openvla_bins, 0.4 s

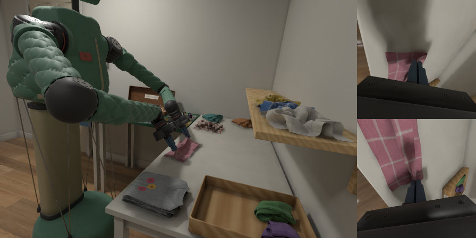R -20 149 947, 50 86 -7, 78 -49 -40, 2. L 57 105 1145, 48 86 -15, 80 -50 -33, 2. Base. Camera 1213, 8 -96 -25

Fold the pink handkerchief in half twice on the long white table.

113 138 138 125 129 123 0 114 137 137 122 128 125 0 128 128 128
